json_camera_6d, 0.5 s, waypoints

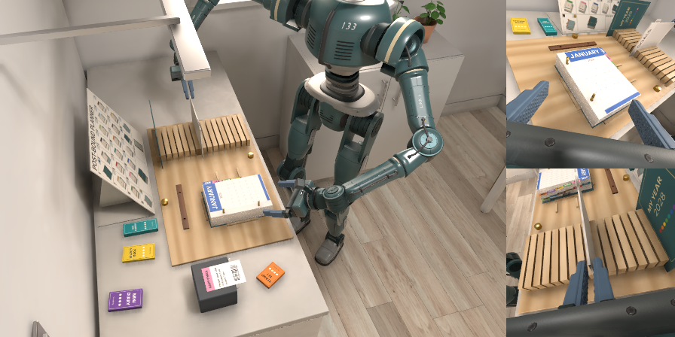R -249 -286 1727, 21 98 -7, -96 19 -21, 9. L 68 92 1374, -80 3 60, 41 -70 59, 110. Base. Camera 1199, 2 -70 -72
{"right": {"position": [-0.249, -0.286, 1.727], "rotation": [0.189, -0.112, -0.975, -0.960, 0.189, -0.208], "gripper": 0.009}, "left": {"position": [0.068, 0.092, 1.374], "rotation": [-0.434, -0.715, -0.548, 0.410, -0.698, 0.587], "gripper": 0.110}, "base": [0.000, 0.000, 0.000]}

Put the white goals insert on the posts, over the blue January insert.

{"right": {"position": [-0.244, -0.267, 1.726], "rotation": [0.189, -0.112, -0.976, -0.960, 0.189, -0.208], "gripper": 0.010}, "left": {"position": [0.068, 0.093, 1.374], "rotation": [-0.434, -0.715, -0.548, 0.410, -0.698, 0.587], "gripper": 0.110}, "base": [0.000, 0.000, 0.000]}
